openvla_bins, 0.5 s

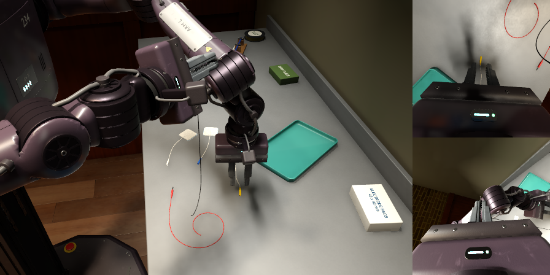R 3 -120 567, 57 -44 69, 30 90 33, 4. L 78 98 829, 2 78 62, -100 1 3, 22. Camera 636, -2 -78 -63

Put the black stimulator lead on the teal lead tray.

128 128 128 128 128 128 0 110 56 75 90 96 85 51
